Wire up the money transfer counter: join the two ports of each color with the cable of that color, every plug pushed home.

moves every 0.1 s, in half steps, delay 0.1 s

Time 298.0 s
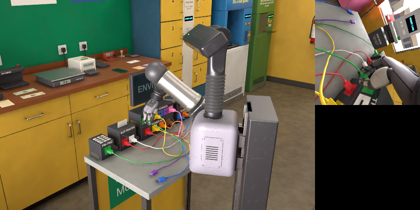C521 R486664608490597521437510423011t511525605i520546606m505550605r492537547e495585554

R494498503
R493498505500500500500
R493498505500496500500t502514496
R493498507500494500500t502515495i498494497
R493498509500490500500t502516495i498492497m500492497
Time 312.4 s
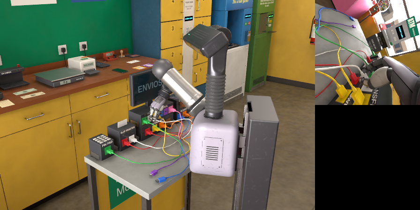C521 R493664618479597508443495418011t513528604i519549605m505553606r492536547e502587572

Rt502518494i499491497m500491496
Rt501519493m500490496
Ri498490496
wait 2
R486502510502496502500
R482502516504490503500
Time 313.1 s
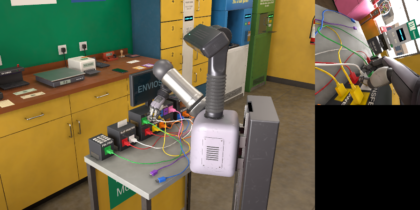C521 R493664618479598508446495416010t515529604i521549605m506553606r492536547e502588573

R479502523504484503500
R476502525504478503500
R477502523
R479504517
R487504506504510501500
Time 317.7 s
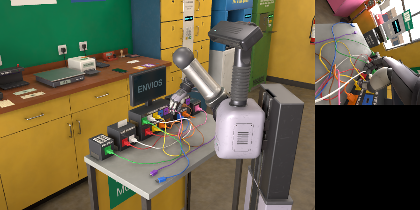C521 R520654618480597513430496428026t513520604i520558605m506559605r492534555e524574571

hold
hold
hold
hold
hold
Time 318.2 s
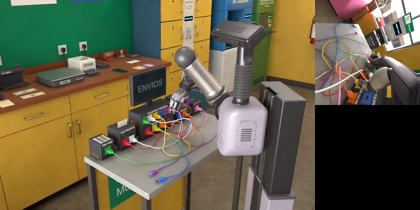C521 R519654620480597513433496426026t513520604i520558605m506559605r492534555e526574573

hold
hold
hold
R538498515500510500500
R574500532500520500500
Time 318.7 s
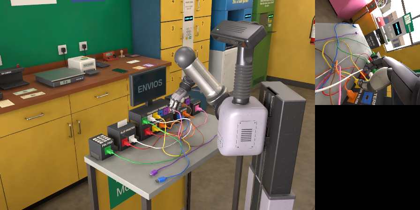C521 R519654621480597513433496426026t513520604i520558605m506559605r492534555e526574573

R601500544500534500500
R607500545500542498500
R605498543500546498500
R603498540500548498500
R601498542500550498500
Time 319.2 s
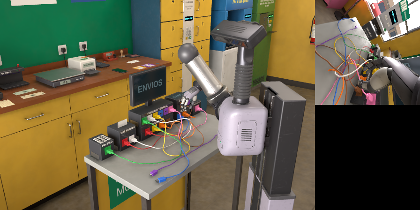C521 R540654630484597517416496447026t513520604i520558605m506559605r492534555e532572588

R601500544500550498500
R601500544500550498500
R601500544501550496500
R601498542501550496500
R601500542500550498500
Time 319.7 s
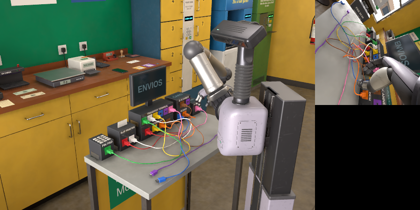C521 R560654639491597521403496477026t513520604i520558605m506559605r492534555e538572599

R601508544500548498500
R599518544500548498500e543528572
R593534541500548498500e532546579
R586550538502550498500e521566586
R574568532503550496500e521570582
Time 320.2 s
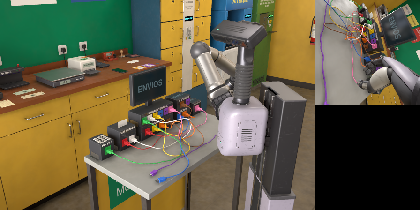C521 R582657649500598522401497513026t513520604i520558605m506559605r492534555e547577614

R567578529501550496500e520576575
R559584524500548498500e526568564
R552582521500546498500e525566554
R535558513502532498500e517546535
R518530504
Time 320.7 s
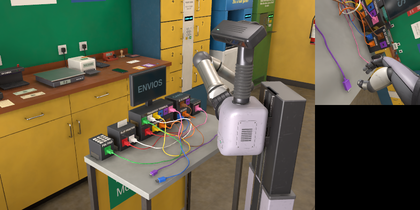C521 R596673655509597520412499547026t513520604i520558605m506559605r492534555e552592629

hold
R498500498
hold
hold
hold
hold
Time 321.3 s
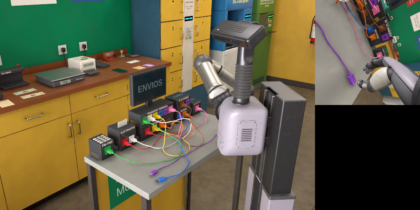C521 R599677656511597520415499553026t513520604i520558605m506559605r492534555e553595631

R496498497
hold
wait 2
R498522498500502500500
R498546498498504500500
R498564498e517536523
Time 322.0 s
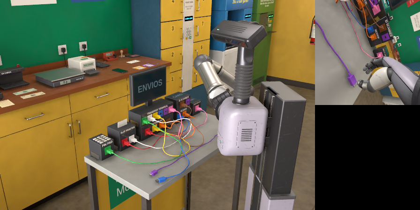C521 R598679656512597520416499554026t513520604i520558605m506559605r492534555e553595631

R500564498e513544524
R500548498e509538519
R498532498
R498514498
Rt500502500i500497500m500496500
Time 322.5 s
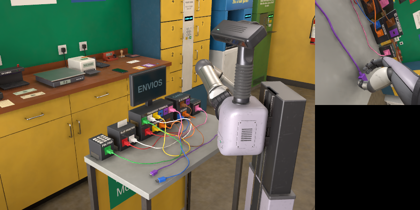C521 R598690656512597519416499555026t513520604i520558605m506559605r492534555e556602636

R500502498t500503500i500496500m500495500
Rt500503501m500495500
Rt500503501i500496500m500495500
Rt500503500i500496500m500495500
Rt500505500i500496500m500495500
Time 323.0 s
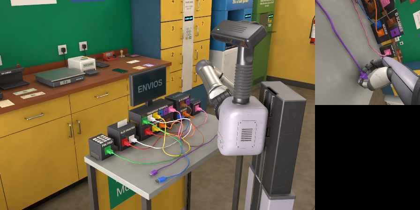C521 R598690656512597519416499555018t513523605i520554605m506553605r492534555e556603636

Rt500503500i500496500m500499500
R498498498t499500500i500496500
Ri500495500
R498496498i500495500
R498492498i500495500
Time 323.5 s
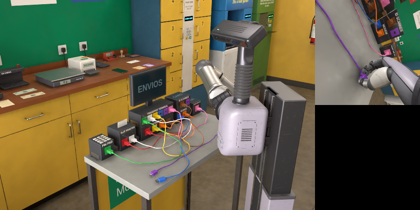C521 R598690656512597519416499555014t513523605i520548605m506552606r492534555e556603636

R500480498t500503499i500499499m500498499
R500466498t501511497i499497498m499495498r500500499
R498452498t502518495i498495497m499493497r500500498
R498446498t502521493i498492497m499491496r500500497
R498458498t502519494
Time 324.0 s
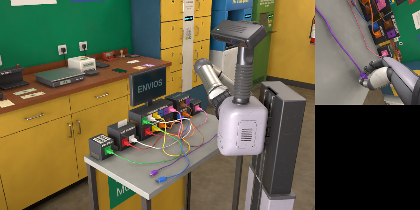C521 R598685656512597519416499555011t513525604i519547605m505551605r492534554e554601634

Rr500500498
Rr500500498
Rt502519494i498491497m500490496r500500498
hold
Rr500500498
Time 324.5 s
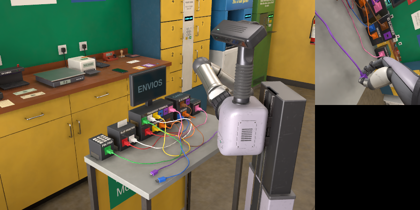C521 R598681656512597519416499555010t513526604i519547605m505551605r492534551e552599633

R494484499502492500500
R488460502500478500500
R481440504500464500500t502519493i499490496r500501498
R477430503500456500500
R476432501500452502500
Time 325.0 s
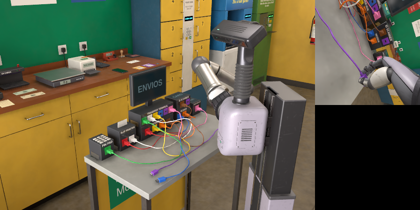C521 R596673657508597521408499540010t513526605i520546606m506551606r492534548e550597631

R473432502500452502500
R469434504500450502500t502520493m499489495r500501499e490480485
R463438507500450502500e491474481
R456444508500450502500e496460473
R450454509500450502500e494462471
